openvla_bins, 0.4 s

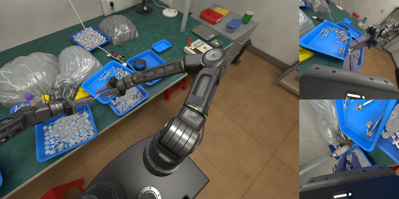R -284 -34 752, -89 27 38, 46 59 66, 20. L -326 1 726, 63 -25 73, 76 38 -53, 1. Camera 779, 0 -52 -86

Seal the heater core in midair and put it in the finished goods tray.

135 119 131 131 132 132 0 123 135 126 119 123 134 1
